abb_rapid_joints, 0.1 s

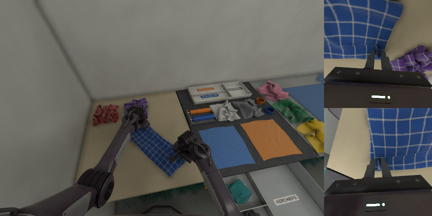R joints -3 1 -14 93 -24 -90 80, 413 -109 826, 0 0 -100, 67 74 0, 16. L joints 26 -3 -11 57 -3 -69 -24, 621 125 829, 24 -3 -97, 61 78 13, 16. Torso joints 857. Base. Head 0 49. Camera 134 0 1565, 66 0 -75, 0 -100 0
T_ROB_R: MoveAbsJ [-2.8,0.8,-14.0,92.8,-24.3,-90.0,80.3], vmax, fine, tool0;
T_ROB_R: g_MoveTo 16.0;
T_ROB_L: MoveAbsJ [26.1,-3.3,-11.2,56.8,-2.8,-68.7,-24.5], vmax, fine, tool0;
T_ROB_L: g_MoveTo 15.6;
Set_torso [857.1];
Set_base [0.0,0.0,0.0];
Set_head [0.1,48.6];

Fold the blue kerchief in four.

T_ROB_R: MoveAbsJ [-2.8,1.3,-14.5,92.4,-24.0,-89.0,80.6], vmax, fine, tool0;
T_ROB_R: g_MoveTo 22.0;
T_ROB_L: MoveAbsJ [26.0,-3.1,-11.0,56.5,-3.0,-68.4,-24.6], vmax, fine, tool0;
T_ROB_L: g_MoveTo 21.6;
